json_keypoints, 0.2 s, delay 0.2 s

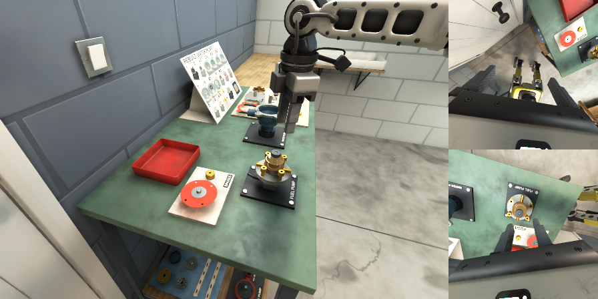R 449 -348 224, 0 1 -100, -95 30 0, 40. L 380 135 458, 0 0 -100, 0 -100 0, 110. Base. Head -25 36. Camera 119 -37 459, 73 -34 -59, -42 -91 0
{"right": {"points": [449.0, -348.8, 344.0, 477.3, -357.0, 223.8, 420.0, -339.2, 224.1]}, "left": {"points": [380.2, 135.4, 577.6, 380.4, 70.4, 457.6, 380.3, 200.4, 457.6]}, "base": [0.0, 0.0, 0.000], "head": [-0.437, 0.628]}

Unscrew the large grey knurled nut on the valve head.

{"right": {"points": [447.8, -348.3, 336.0, 475.7, -356.6, 216.1, 421.3, -339.5, 215.8]}, "left": {"points": [380.2, 135.8, 577.4, 380.4, 70.7, 457.5, 380.3, 200.7, 457.4]}, "base": [-0.1, 0.0, 0.000]}
